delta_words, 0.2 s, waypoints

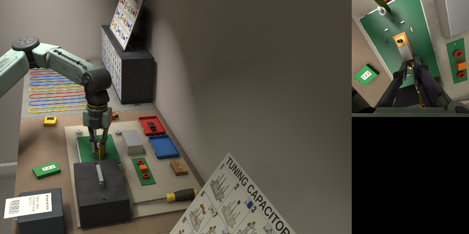R -212 677 1066, 0 100 0, 100 0 -7, 14. Base. Camera 750, 3 45 89, 100 -7 0

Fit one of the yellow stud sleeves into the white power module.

R down 1 tipaway 0 open 12 B500500500
